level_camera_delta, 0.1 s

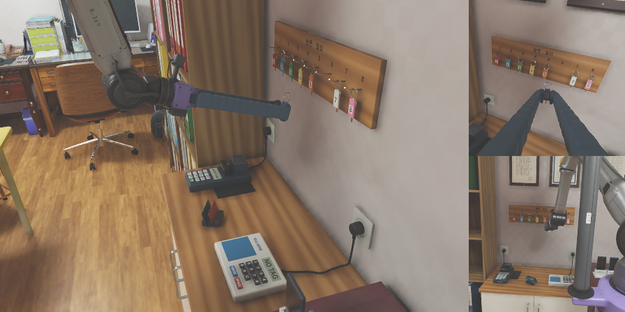R 102 377 957, 85 33 41, 46 -9 -88, 19. Camera 799, -2 47 88, 100 3 0

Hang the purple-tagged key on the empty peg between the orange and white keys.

R515469493510509485492
